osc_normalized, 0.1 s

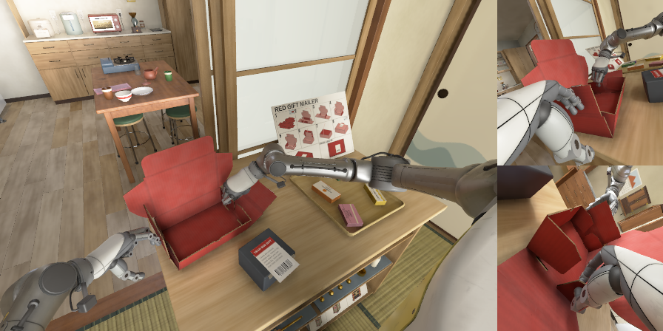R 674 -40 44, 41 16 -90, -12 99 13, 0, tips 19 44 122, 20 58 123, 7 48 68, -11 47 60. L 564 266 93, 2 -50 -87, -65 65 -39, 67, tips 12 -9 134, 26 -93 135, 7 -93 135, -11 -44 71. Base. Camera 130 242 667, 66 -44 -60, -55 -84 1

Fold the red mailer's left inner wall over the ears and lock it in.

[-0.004, -0.001, -0.003, 0.000, 0.005, 0.012, 1.00, 0.000, 0.000, 0.000, 0.000, 0.000, 0.000, 0.000, 0.000, 0.000, 0.000, 0.000, 0.000, -0.003, -0.005, 0.001, 0.002, 0.000, 0.010, -0.31, 0.000, 0.000, 0.000, 0.000, 0.000, 0.000, 0.000, 0.000, 0.000, 0.000, 0.000, 0.000, 0.000, 0.000, 0.000]
